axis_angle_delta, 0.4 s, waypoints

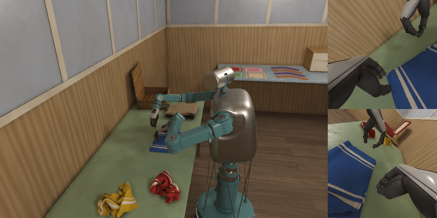R 592 -131 95, -1 1 -100, 28 96 0, 0, tips 14 45 123, 22 54 125, 3 50 126. L 494 61 98, 10 -5 -99, -99 -13 -10, 30, tips 15 -24 124, 21 -69 125, 4 -70 125. Base. Camera 137 1499 1040, 20 -88 -43, -98 -21 -3

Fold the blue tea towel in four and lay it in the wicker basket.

right position: 0.9 2.4 -0.4; rotation: 0.06 0.09 -0.99 7.9; thumb: -0.1 0.0 0.0; index: 0.0 -0.3 -0.1; middle: 0.0 -0.1 0.0
left position: -1.4 -2.9 -0.6; rotation: -0.22 -0.01 0.97 26.2; gripper: 3.0; thumb: 0.0 0.0 0.0; index: 0.0 0.0 0.0; middle: 0.0 0.0 0.0
base: 0.0 0.0 0.0
